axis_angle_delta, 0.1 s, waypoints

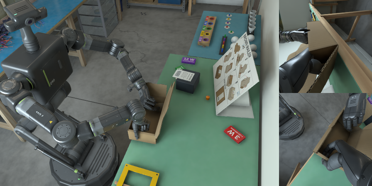R 548 -91 836, 3 -42 -91, -7 90 -42, 7, tips 15 36 122, 23 57 123, 5 58 122, -10 41 57, -22 41 51. L 582 121 833, 83 5 -56, -6 100 -1, 0, tips 14 -40 124, 22 -53 125, 6 -52 125, -10 -43 56, -22 -42 51. Base. Camera 873 -703 1825, -30 64 -70, 94 34 -9

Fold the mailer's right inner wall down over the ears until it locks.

right position: -0.1 0.2 0.0; rotation: -1.00 -0.04 0.07 0.8; gripper: 0.0; thumb: 0.4 3.2 -1.6; index: -0.2 -1.0 -0.4; middle: 0.0 -1.1 -0.5; ring: 0.0 0.0 0.0; little: 0.0 0.0 0.0
left position: -0.1 0.2 -1.0; rotation: 0.26 0.96 0.12 1.6; gripper: 0.0; thumb: 0.8 -2.7 -1.3; index: -0.1 0.8 -0.3; middle: -0.1 1.0 -0.6; ring: 0.0 0.0 0.0; little: 0.1 0.2 0.1
base: 0.0 0.0 -0.1
